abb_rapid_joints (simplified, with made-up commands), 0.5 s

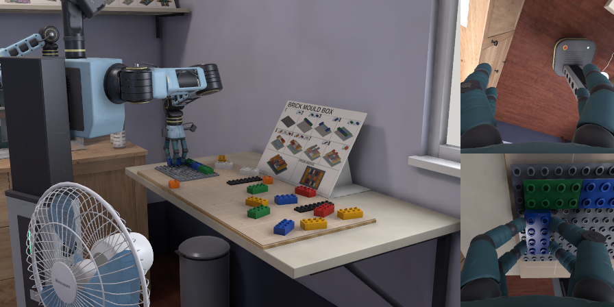R joints 92 16 -110 85 -87 71 3, 477 -33 49, -1 -2 -100, -42 -91 2, 25, tips 19 -20 130, 19 21 131, -19 21 131, -19 -20 131. L joints 95 104 -64 125 -72 115 -65, 286 421 298, 0 0 -100, 0 -100 0, 112, tips 19 66 131, 19 -66 131, -19 -66 131, -19 66 131. Torso joints 735. Base. Camera -1062 -1314 510, 81 54 -22, 55 -83 -1
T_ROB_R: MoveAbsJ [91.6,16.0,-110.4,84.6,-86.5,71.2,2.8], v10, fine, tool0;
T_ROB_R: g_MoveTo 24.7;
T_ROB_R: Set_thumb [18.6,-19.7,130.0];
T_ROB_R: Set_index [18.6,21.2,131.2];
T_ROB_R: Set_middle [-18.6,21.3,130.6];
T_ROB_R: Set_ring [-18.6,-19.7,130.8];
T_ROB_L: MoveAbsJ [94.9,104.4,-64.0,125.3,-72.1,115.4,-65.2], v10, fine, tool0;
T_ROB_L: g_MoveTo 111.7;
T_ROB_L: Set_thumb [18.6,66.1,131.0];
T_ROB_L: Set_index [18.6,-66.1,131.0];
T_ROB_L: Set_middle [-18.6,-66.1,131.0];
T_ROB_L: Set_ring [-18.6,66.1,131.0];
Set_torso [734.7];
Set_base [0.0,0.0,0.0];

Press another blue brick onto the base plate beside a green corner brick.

T_ROB_R: MoveAbsJ [89.3,14.8,-111.3,82.1,-87.6,69.5,2.0], v30, fine, tool0;
T_ROB_R: g_MoveTo 10.0;
T_ROB_R: Set_thumb [18.6,4.9,118.8];
T_ROB_R: Set_index [18.6,-17.7,109.2];
T_ROB_R: Set_middle [-18.6,-15.5,108.8];
T_ROB_R: Set_ring [-18.6,17.2,109.4];
T_ROB_L: MoveAbsJ [94.8,103.9,-64.1,124.9,-72.4,115.3,-65.2], v10, fine, tool0;
